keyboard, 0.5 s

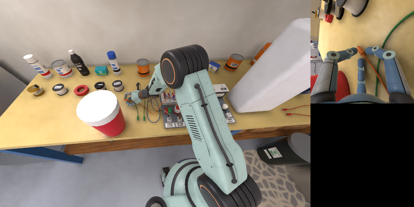R -205 623 474, -76 61 23, 58 79 -17, 25, tips 0 -22 146, 19 7 145, -19 7 145. Base. Head -5 55. Camera 639, 0 82 58, 100 0 0

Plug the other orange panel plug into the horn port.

> f2 z6 index 2 3 2 middle -2 3 2
